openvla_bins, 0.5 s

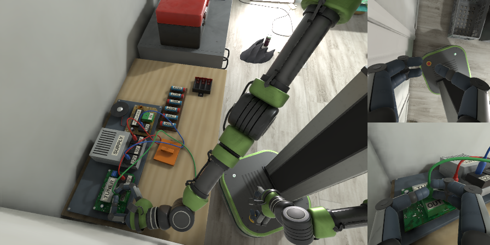R -225 232 654, -82 -40 41, 55 -75 37, 2, tips 0 -8 126, 12 11 131, -12 13 132. L 269 328 777, -23 47 85, 13 -85 51, 21, tips 0 19 130, 12 -19 130, -12 -19 130. Base. Camera 1585, -3 -51 -86

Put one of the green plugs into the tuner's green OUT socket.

127 123 118 128 128 128 0 128 128 128 128 128 128 128 128 128 127 129 128 128 128 128 44 128 128 128 128 128 128 128 128 128 128 128 128
